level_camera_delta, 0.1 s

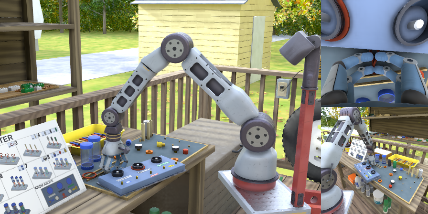R -185 660 1494, 0 100 0, -64 0 -77, 3, tips 18 -9 129, 18 9 128, -18 6 132, -18 -8 132. Base. Camera 670, 0 24 97, 100 -1 0

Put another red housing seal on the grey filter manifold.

R500499500500500500499t500500500i500500500m500490495r500511495 B500500500
